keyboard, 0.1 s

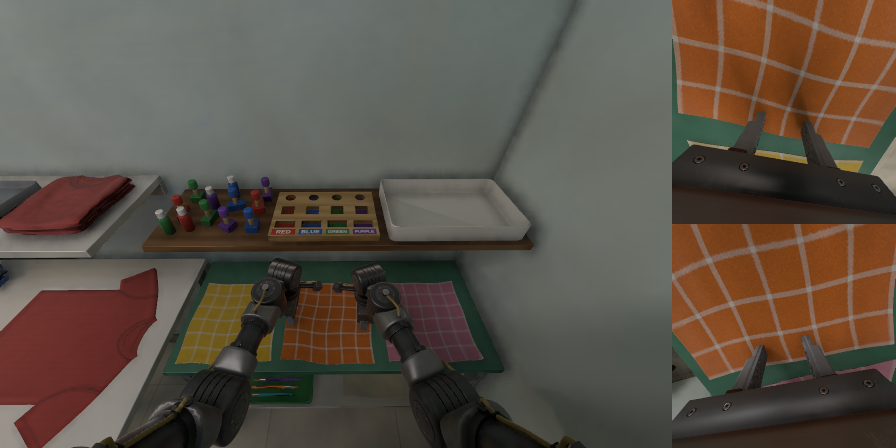R 86 765 415, 0 100 0, 6 0 100, 50. L -137 765 430, 0 100 0, -7 0 -100, 50. Base. Head 0 41. Camera 1498, 0 66 75, 100 0 0

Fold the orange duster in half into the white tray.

R> f1 L> f1
